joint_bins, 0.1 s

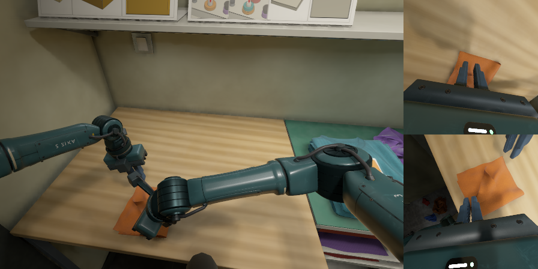R joints 70 6 -101 98 -132 54 34, 374 151 884, 23 47 -85, 93 -36 5, 6. L joints 71 40 -90 76 -90 68 35, 525 208 865, -2 -21 -98, 3 -98 21, 14. Torso joints 456. Base. Head 0 40. Camera 114 0 1394, 77 0 -64, 0 -100 0

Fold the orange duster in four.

132 142 128 143 129 132 128 23 130 129 128 131 127 129 137 42 128 128 128 128 128 128
